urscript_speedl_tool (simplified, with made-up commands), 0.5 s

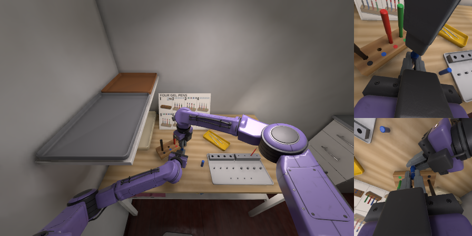R 32 549 409, 0 100 0, -74 0 -67, 11. L 32 622 409, 27 50 82, 95 0 -31, 11. Base. Camera 1492, 0 65 76, 100 0 0

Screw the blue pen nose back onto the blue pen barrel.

right: speedl(in_tool([0.000, 0.000, 0.000, 0.00, -0.01, 2.08]), a=5)
right: rq_move(255)
left: speedl(in_tool([0.000, 0.000, 0.000, 0.00, 0.00, 0.00]), a=5)
left: rq_move(254)
set_base([0.000, 0.000, 0.000])
